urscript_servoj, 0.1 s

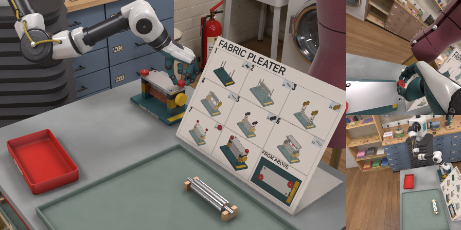R joints 21 35 94 38 -76 -4, 529 -416 116, 1 0 -100, 99 12 0, 17, tips 16 32 124, 24 63 126, 5 63 125, -10 40 59, -21 40 53. Torso joints 427. Base. Camera 429 -1702 786, 5 85 -52, 100 -6 0
servoj([0.3614, 0.6104, 1.6386, 0.6682, -1.3338, -0.0756])
rq_move(211)
set_thumb([0.016, 0.032, 0.124])
set_index([0.024, 0.063, 0.126])
set_middle([0.005, 0.063, 0.125])
set_ring([-0.010, 0.040, 0.059])
set_little([-0.021, 0.040, 0.053])
set_torso([0.427])
set_base([0.000, 0.000, 0.0000])

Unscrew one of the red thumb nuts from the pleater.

servoj([0.3579, 0.6052, 1.6426, 0.6528, -1.3334, -0.0565])
rq_move(215)
set_thumb([0.016, 0.031, 0.124])
set_index([0.024, 0.064, 0.126])
set_middle([0.005, 0.064, 0.125])
set_ring([-0.010, 0.040, 0.060])
set_little([-0.021, 0.040, 0.054])
set_base([0.000, 0.000, -0.0002])
